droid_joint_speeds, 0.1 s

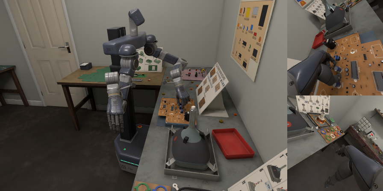R joints 96 37 -18 112 23 -109 -3, 201 -602 918, 0 0 -100, 50 -86 0, 96, tips 15 -12 123, 21 106 124, 4 106 125, -13 107 122, -28 104 102. L joints 6 63 -87 90 41 -62 38, 425 -142 796, 1 0 -100, -63 77 -1, 22, tips 15 -21 124, 15 -73 125, 6 -43 74, -10 -40 66, -22 -40 59. Torso joints 497. Base. Camera 607 -1210 1443, -36 81 -46, 93 37 -6

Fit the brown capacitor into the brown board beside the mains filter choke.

[0.00, 0.00, 0.00, 0.00, 0.00, 0.00, 0.00, 0.00, 0.000, 0.000, 0.000, 0.000, 0.000, 0.000, 0.000, 0.000, 0.000, 0.000, 0.000, 0.000, 0.000, 0.000, 0.000, 0.11, 0.12, 0.13, 0.22, 0.12, -0.25, 0.03, 0.77, 0.000, 0.000, 0.000, 0.000, 0.000, 0.000, 0.000, 0.000, 0.000, 0.000, 0.000, 0.000, 0.000, 0.000, 0.000, 0.000, 0.000, 0.000, 0.00]
